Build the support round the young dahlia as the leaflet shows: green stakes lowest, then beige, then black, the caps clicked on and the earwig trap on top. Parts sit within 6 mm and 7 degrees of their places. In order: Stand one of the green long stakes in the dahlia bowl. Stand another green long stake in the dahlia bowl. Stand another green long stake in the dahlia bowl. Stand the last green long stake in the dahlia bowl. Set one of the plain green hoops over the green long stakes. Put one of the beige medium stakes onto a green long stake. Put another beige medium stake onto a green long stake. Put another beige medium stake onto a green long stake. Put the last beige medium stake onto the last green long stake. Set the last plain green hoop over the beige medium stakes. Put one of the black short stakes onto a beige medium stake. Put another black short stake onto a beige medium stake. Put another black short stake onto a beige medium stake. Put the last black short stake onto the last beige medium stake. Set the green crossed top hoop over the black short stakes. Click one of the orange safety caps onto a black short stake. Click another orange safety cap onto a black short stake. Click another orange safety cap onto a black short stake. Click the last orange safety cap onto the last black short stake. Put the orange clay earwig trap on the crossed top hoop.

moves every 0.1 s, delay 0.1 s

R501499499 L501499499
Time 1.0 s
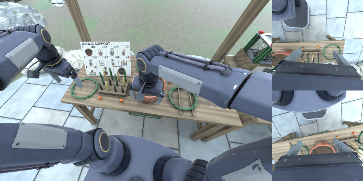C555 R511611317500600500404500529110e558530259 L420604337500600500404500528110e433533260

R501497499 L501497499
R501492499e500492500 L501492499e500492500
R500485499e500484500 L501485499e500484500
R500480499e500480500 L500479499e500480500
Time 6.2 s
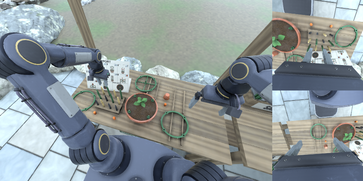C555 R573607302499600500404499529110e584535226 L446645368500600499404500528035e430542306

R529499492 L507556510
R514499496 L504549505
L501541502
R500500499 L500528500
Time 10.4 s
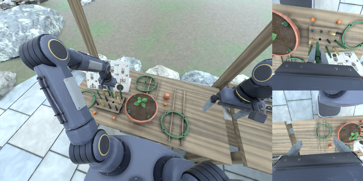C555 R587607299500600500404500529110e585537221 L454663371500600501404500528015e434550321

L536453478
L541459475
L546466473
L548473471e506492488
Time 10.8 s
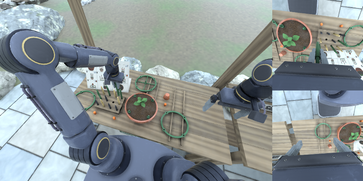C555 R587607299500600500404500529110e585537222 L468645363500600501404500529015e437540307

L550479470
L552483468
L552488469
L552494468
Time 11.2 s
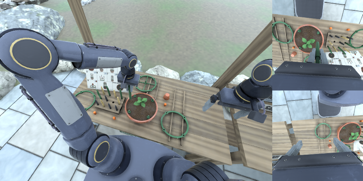C555 R587607299500600500404500529110e585537222 L493635348500600501404500528015e441537303

L553502467
L551512469
L543527474
L534541479
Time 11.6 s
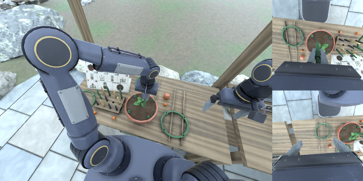C555 R587607299500600500404500529110e585537222 L516638334500600501404499528015e453537307

L520546487
L508541495
L501530499
L498519499
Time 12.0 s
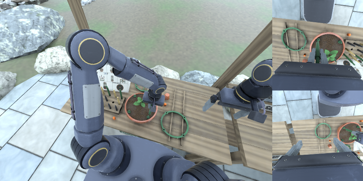C555 R587607299500600500404500529110e585537222 L524657330500600500404500528015e468543315

L498508499
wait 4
L499500500
hold
hold
L498499500
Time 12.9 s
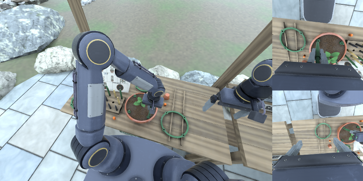C555 R587607299500600500404500529110e585537222 L524660330500600501404500528015e471545318

hold
hold
L497500498
L495501497
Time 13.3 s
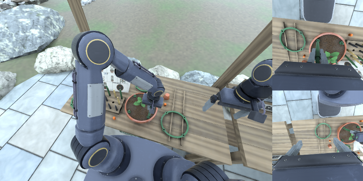C555 R587607299500600500404500529110e585537222 L523660330500600501404500529015e471545317

L496501498
L498501499
L499501499
L500501499
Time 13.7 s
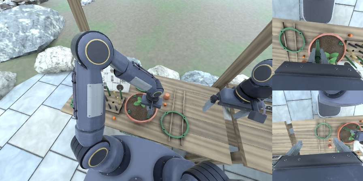C555 R587607299500600500404500529110e585537222 L522661329500600501404500528015e470545317

hold
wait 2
L499500499
L499501499
L500502499
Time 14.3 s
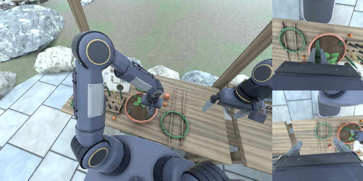C555 R587607299500600500404500529110e585537222 L522661329500600501404500528015e471545318

L500503499
L499504499
L499504499
L499504500
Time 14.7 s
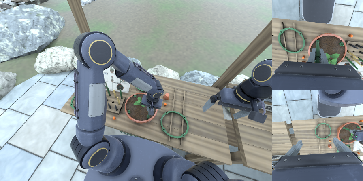C555 R587607299500600500404500529110e585537222 L522663329500600500404500529015e472545318

L499504500
L499504500501500500500
L500504499
L500504500
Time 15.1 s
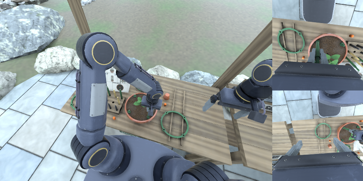C555 R587607299500600500404500529110e585537222 L522665329500600500404500528015e473546319

L499505500
L499504500
L499504500
L499503500
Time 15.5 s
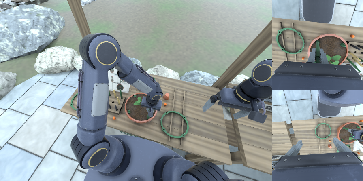C555 R587607299500600500404500529110e585537222 L522667329500600501404500529015e475547320

L499499499
L499499500
hold
hold
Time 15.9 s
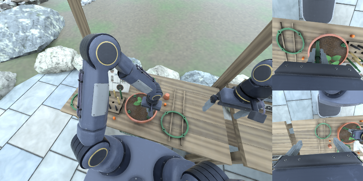C555 R587607299500600500404500529110e585537222 L522667329500600500404500529015e475547320

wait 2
L499500500500500500521
hold
L499499499501500500500
hold
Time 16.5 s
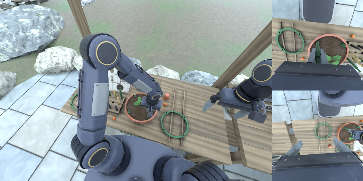C555 R587607299500600500404500529110e585537222 L522667329500600500404500529015e474547320

hold
hold
hold
hold
L500486500
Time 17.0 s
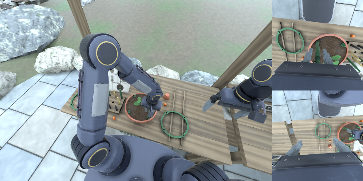C555 R587607299500600500404500529110e585537222 L522667329500600501404500529036e475547319

L500470500
L499455499
L497450500
L489461509
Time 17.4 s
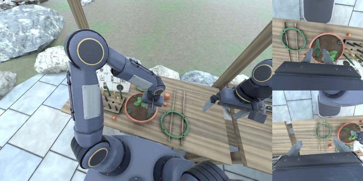C555 R587607299500600500404500529110e585537222 L522653329500600501404500529036e468542315

L479476520
L468496530
L460511538
L457519542
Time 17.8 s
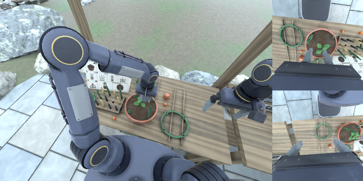C555 R587607299500600500404500529110e585537222 L512646340500600501404500529036e457539311

L457522541
L457523541
L458523541500500500500
L458523540
